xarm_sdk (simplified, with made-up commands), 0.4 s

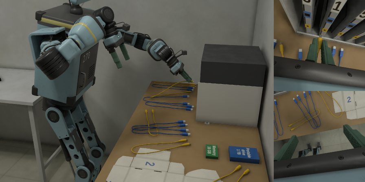R 372 -300 1215, 39 0 -92, 0 -100 0, 110. L 629 136 987, 70 0 -71, 0 -100 0, 10. Base. Camera 750 -1577 1632, -22 89 -39, 97 24 -2
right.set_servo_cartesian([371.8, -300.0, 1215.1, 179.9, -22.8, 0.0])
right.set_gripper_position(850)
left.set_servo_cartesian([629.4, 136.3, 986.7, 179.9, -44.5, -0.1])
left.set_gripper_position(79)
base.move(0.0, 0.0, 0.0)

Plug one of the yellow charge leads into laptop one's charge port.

right.set_servo_cartesian([371.8, -299.8, 1215.0, 179.9, -22.8, 0.0])
left.set_servo_cartesian([650.6, 119.2, 936.6, 179.7, -44.7, 0.0])
left.set_gripper_position(0)
